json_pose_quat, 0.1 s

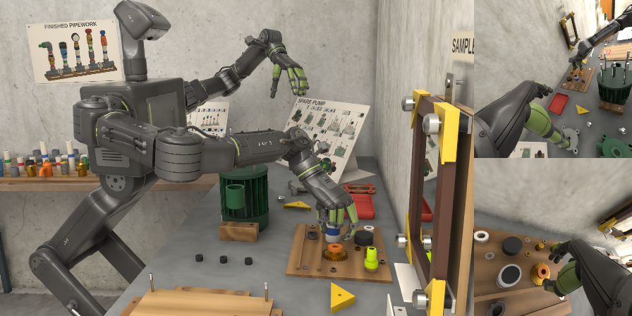R 595 -120 70, 0 0 -100, 93 -37 0, 41, tips 15 18 124, 23 74 125, 6 75 125, -10 40 66, -22 39 60. L 372 297 338, 0 -25 -97, -82 55 -14, 96, tips 15 12 123, 21 -106 124, 4 -106 125, -13 -107 122, -28 -104 102. Base. Camera 724 -1034 487, -36 90 -25, 93 36 -5
{"right": {"position": [0.595, -0.120, 0.070], "rotation": [0.001, -0.827, -0.562, -0.002], "gripper": 0.041, "thumb": [0.015, 0.018, 0.124], "index": [0.023, 0.074, 0.125], "middle": [0.006, 0.075, 0.125], "ring": [-0.010, 0.040, 0.066], "little": [-0.022, 0.039, 0.060]}, "left": {"position": [0.372, 0.297, 0.338], "rotation": [0.059, 0.462, -0.878, 0.113], "gripper": 0.096, "thumb": [0.015, 0.012, 0.123], "index": [0.021, -0.106, 0.124], "middle": [0.004, -0.106, 0.125], "ring": [-0.013, -0.107, 0.122], "little": [-0.028, -0.104, 0.102]}, "base": [0.000, 0.000, 0.000]}

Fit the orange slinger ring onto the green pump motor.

{"right": {"position": [0.596, -0.120, 0.069], "rotation": [0.001, -0.822, -0.570, -0.002], "index": [0.023, 0.074, 0.126], "little": [-0.021, 0.039, 0.060]}}
